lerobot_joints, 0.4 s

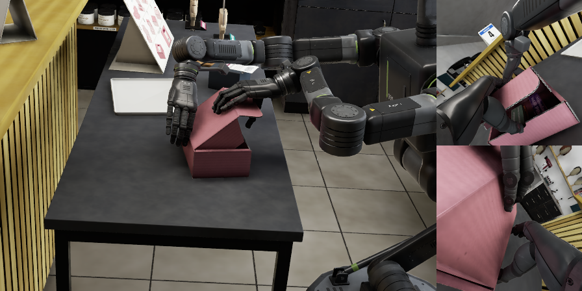R joints 92 9 -63 40 94 -73 -67, 684 -27 865, 19 2 -98, 3 100 2, 96, tips 17 -13 122, 22 100 126, 4 106 126, -12 107 122, -28 103 103. L joints 95 17 -86 113 22 -98 90, 551 -10 922, 47 1 -88, -88 -3 -47, 89, tips 15 3 124, 21 -101 125, 4 -100 125, -13 -99 121, -28 -99 105. Torso joints 180. Base. Camera 921 1582 1614, -19 -88 -43, -98 17 7
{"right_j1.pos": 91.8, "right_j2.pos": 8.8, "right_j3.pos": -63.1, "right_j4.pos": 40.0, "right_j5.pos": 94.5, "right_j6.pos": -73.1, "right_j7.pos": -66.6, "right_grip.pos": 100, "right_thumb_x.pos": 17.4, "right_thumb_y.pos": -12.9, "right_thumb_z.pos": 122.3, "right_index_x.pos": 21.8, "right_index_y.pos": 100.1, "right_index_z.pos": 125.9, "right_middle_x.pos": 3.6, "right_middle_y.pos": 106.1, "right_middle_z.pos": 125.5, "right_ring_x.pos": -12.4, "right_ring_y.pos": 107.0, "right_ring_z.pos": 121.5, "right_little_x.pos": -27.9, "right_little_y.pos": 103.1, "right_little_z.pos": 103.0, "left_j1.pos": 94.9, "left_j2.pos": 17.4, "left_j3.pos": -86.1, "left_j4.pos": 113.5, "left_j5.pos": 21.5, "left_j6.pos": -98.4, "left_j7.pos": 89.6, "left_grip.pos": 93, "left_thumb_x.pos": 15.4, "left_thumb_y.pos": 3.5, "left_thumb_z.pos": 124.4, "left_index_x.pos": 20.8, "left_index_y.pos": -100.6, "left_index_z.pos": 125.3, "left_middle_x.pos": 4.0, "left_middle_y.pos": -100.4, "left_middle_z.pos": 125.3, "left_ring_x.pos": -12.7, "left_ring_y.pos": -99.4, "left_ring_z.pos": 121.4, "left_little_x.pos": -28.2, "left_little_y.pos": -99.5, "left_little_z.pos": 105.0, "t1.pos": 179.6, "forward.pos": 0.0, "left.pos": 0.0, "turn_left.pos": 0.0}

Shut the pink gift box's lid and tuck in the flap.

{"right_j1.pos": 91.7, "right_j2.pos": 9.4, "right_j3.pos": -63.3, "right_j4.pos": 41.5, "right_j5.pos": 94.2, "right_j6.pos": -73.2, "right_j7.pos": -66.0, "right_grip.pos": 100, "right_thumb_x.pos": 21.4, "right_thumb_y.pos": -10.9, "right_thumb_z.pos": 122.3, "right_index_x.pos": 23.9, "right_index_y.pos": 95.0, "right_index_z.pos": 126.5, "right_middle_x.pos": 3.7, "right_middle_y.pos": 106.3, "right_middle_z.pos": 125.5, "right_ring_x.pos": -12.3, "right_ring_y.pos": 106.5, "right_ring_z.pos": 121.5, "right_little_x.pos": -28.3, "right_little_y.pos": 104.4, "right_little_z.pos": 102.1, "left_j1.pos": 97.4, "left_j2.pos": 18.1, "left_j3.pos": -81.8, "left_j4.pos": 114.7, "left_j5.pos": 31.3, "left_j6.pos": -100.5, "left_j7.pos": 86.9, "left_grip.pos": 81, "left_thumb_x.pos": 15.5, "left_thumb_y.pos": 0.3, "left_thumb_z.pos": 124.8, "left_index_x.pos": 21.1, "left_index_y.pos": -94.1, "left_index_z.pos": 126.5, "left_middle_x.pos": 4.1, "left_middle_y.pos": -90.5, "left_middle_z.pos": 125.2, "left_ring_x.pos": -12.5, "left_ring_y.pos": -96.4, "left_ring_z.pos": 121.9, "left_little_x.pos": -28.2, "left_little_y.pos": -98.5, "left_little_z.pos": 105.0, "t1.pos": 179.1, "forward.pos": 0.0, "left.pos": -0.1, "turn_left.pos": 0.0}
